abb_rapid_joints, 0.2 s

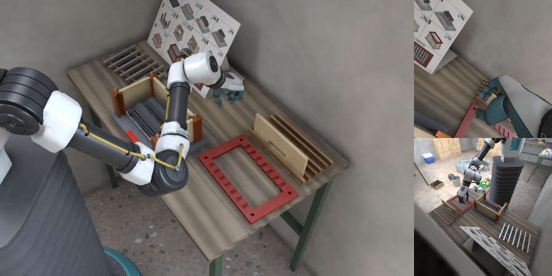R joints 5 42 99 16 -78 50, 452 -505 174, 0 2 -100, 73 -68 -1, 23, tips 15 28 125, 24 65 125, 6 66 125, -10 40 66, -22 39 60. Torso joints 450. Base. Camera -472 -601 1071, 65 11 -76, 16 -99 0
MoveAbsJ [5.4,42.1,99.4,16.0,-77.7,49.7], vmax, fine, tool0;
g_MoveTo 22.8;
Set_thumb [14.6,27.7,124.5];
Set_index [23.7,65.3,125.4];
Set_middle [6.4,65.6,125.1];
Set_ring [-10.0,40.1,65.7];
Set_little [-21.5,38.6,59.7];
Set_torso [450.5];
Set_base [0.0,0.0,0.0];

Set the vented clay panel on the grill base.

MoveAbsJ [1.2,51.1,95.7,23.7,-70.0,51.7], vmax, fine, tool0;
g_MoveTo 23.1;
Set_thumb [14.6,26.9,124.5];
Set_index [23.6,65.8,125.3];
Set_middle [6.3,65.8,125.1];
Set_ring [-10.1,40.1,65.7];
Set_little [-21.0,39.1,59.3];
